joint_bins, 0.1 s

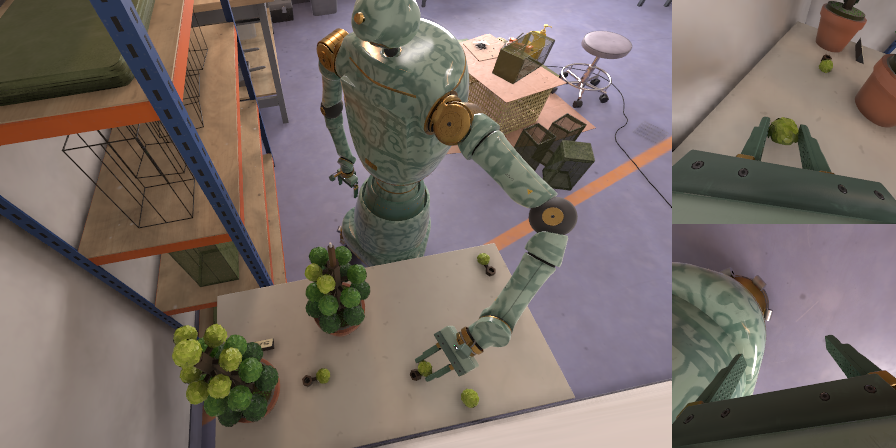R joints 2 25 -81 43 -15 -20 -73, 27 -284 341, 0 1 -100, -1 -100 -1, 110. L joints 41 83 -71 75 8 26 -124, 504 570 761, 79 -23 -57, -29 -96 -1, 39. Torso joints 246. Base. Camera 760 583 1715, -33 -45 -83, -76 65 -5

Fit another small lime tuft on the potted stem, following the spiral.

128 128 128 128 128 128 128 255 120 129 130 127 139 133 115 84 128 128 128 128
